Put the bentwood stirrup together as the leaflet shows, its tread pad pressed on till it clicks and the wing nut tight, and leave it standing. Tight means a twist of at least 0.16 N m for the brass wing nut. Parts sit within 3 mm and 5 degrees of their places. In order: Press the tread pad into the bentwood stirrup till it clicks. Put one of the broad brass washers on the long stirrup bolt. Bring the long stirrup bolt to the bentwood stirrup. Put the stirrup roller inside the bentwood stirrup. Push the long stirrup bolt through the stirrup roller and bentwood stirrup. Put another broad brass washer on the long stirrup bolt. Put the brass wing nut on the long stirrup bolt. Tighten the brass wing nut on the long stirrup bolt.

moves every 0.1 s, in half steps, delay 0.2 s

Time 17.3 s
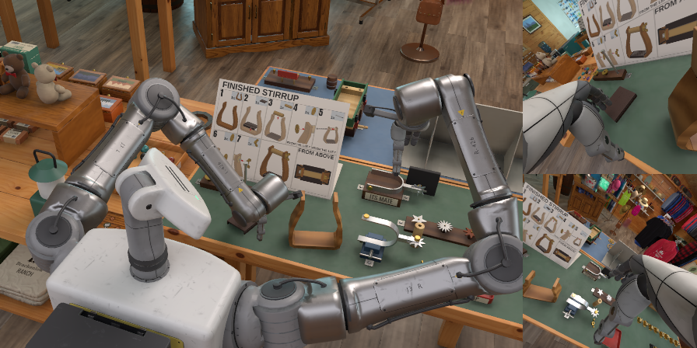C539 R587696513500600500534500594104t509490633i525612635m507613635r489613631e611687421 L504780543500600500554500416085t510499634i525398635m507399636r489398631e444681533

L479496564502464500500
L481498563502466500500
L494506552500476500500
L507510539500488500500
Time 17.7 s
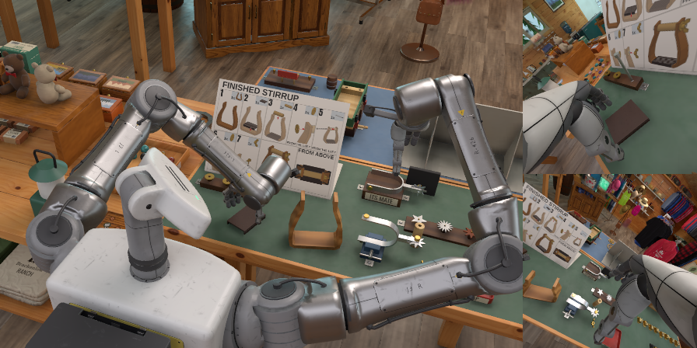C539 R587696513500600500534500594104t509490633i525612635m507613635r489613631e611687421 L501780557500600500573500432085t510499634i525398635m507399636r489398631e443683534

L508508519
L501502506502500500500
hold
L498498498
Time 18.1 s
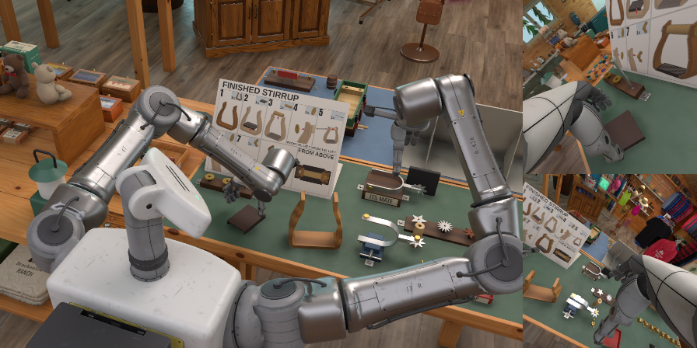C539 R587696513500600500534500594104t509490633i525612635m507613635r489613631e611687421 L502781563500600500577500436085t510499634i525398635m507399636r489398631e445687534

hold
hold
L498516498
L500532496
